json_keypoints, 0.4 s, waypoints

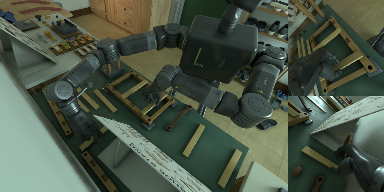R 597 -373 49, 0 0 -100, 30 95 0, 35, tips 15 22 124, 24 72 125, 6 72 125, -10 40 66, -22 39 59. L 318 -197 48, 8 26 -96, 33 90 27, 22, tips 15 -27 124, 23 -64 126, 7 -64 125, -10 -43 56, -22 -42 51. Base. Camera 793 -97 635, -63 -21 -75, -39 92 7
{"right": {"points": [597.3, -373.3, 169.3, 588.4, -399.5, 49.3, 605.2, -347.0, 49.2], "thumb": [15.4, 21.8, 124.2], "index": [24.3, 71.8, 125.3], "middle": [6.2, 72.0, 125.4], "ring": [-10.0, 39.9, 66.0], "little": [-21.6, 39.4, 59.4]}, "left": {"points": [308.0, -228.1, 163.2, 324.7, -178.3, 53.3, 310.8, -216.0, 42.1], "thumb": [14.9, -27.4, 123.9], "index": [23.2, -64.0, 125.9], "middle": [6.7, -64.3, 124.8], "ring": [-9.9, -42.6, 55.8], "little": [-22.1, -42.1, 50.6]}, "base": [0.0, 0.0, 0.000]}

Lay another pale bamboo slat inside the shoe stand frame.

{"right": {"points": [597.9, -372.8, 170.3, 588.9, -399.3, 50.3, 605.9, -346.2, 50.3], "thumb": [15.5, 21.6, 124.2], "middle": [6.2, 71.9, 125.5], "ring": [-10.0, 39.8, 66.0], "little": [-21.7, 39.3, 57.7]}, "left": {"points": [312.2, -221.5, 164.6, 322.4, -188.2, 49.0, 312.8, -213.3, 44.1], "thumb": [16.0, -37.1, 121.5], "index": [22.5, -58.6, 124.5], "middle": [6.5, -59.7, 123.2], "ring": [-10.0, -42.8, 55.6], "little": [-21.4, -41.3, 51.3]}, "base": [0.0, 0.1, 0.000]}
